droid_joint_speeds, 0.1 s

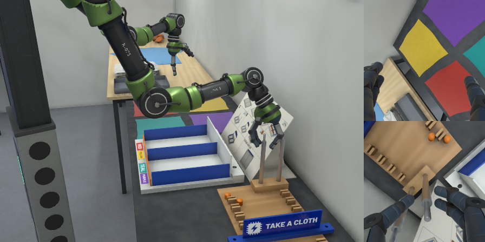R joints 9 16 84 -31 -74 -127, 593 -357 200, 0 0 -100, -51 86 0, 31, tips 0 -25 145, 12 24 146, -12 23 146. L joints 19 41 60 0 -110 -1, 714 438 294, 48 16 -87, -82 -27 -50, 126, tips 0 75 145, 12 -74 147, -12 -74 147. Torso joints 837. Base. Camera -207 -1196 795, 44 80 -41, 87 -49 -2

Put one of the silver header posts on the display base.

[0.00, 0.00, -0.01, 0.00, 0.01, 0.01, 0.75, 0.000, 0.000, 0.000, 0.000, 0.000, 0.000, 0.000, 0.000, 0.000, 0.00, 0.00, 0.00, 0.00, 0.00, 0.00, 0.00, 0.000, 0.000, 0.000, 0.000, 0.000, 0.000, 0.000, 0.000, 0.000, 0.000, 0.000, 0.000, 0.00]
